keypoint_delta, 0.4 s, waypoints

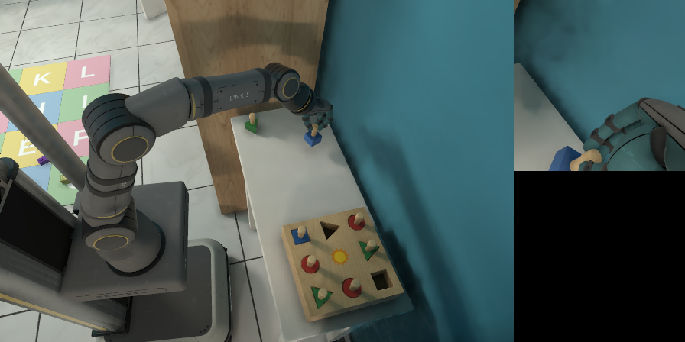R 130 626 545, 0 100 0, 94 0 34, 9, tips 13 29 104, 19 50 105, 5 51 105. Base. Camera 725, -2 84 55, 100 3 0

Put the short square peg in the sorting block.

R529465391506500504491500495t501508497i500495498m501496498 B500500500
